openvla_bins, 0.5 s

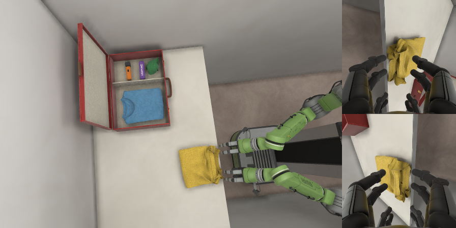R 292 183 1146, -66 25 71, 75 8 66, 56, tips 19 -36 147, 18 36 147, -18 36 147, -18 -35 147. L 305 307 1123, -66 18 73, -74 -2 -67, 56, tips 18 36 146, 18 -36 146, -18 -36 146, -18 36 147. Base. Camera 1257, -1 -19 -98

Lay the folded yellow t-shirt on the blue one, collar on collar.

113 138 151 130 144 123 113 128 128 128 128 128 128 128 128 128 128 128 128 114 134 152 130 144 125 114 128 128 128 128 128 128 128 128 128 128 128 128 128 128 128
